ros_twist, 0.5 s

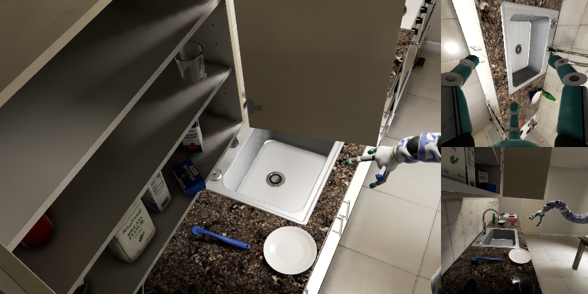R 685 45 267, 47 43 -77, 83 8 55, 126, tips 0 -72 148, 61 35 149, -61 35 149. Camera -167 649 1643, 63 -8 -77, -29 -95 -13

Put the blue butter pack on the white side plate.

twist: {linear: {x: -0.096, y: 0.177, z: 0.059}, angular: {x: -0.37, y: -0.27, z: 0.33}}
gripper: {position: 0.117}
thumb: {thumb_x: 0.000, thumb_y: 0.022, thumb_z: -0.001}
index: {index_x: -0.019, index_y: -0.010, index_z: 0.002}
middle: {middle_x: 0.019, middle_y: -0.010, middle_z: 0.002}
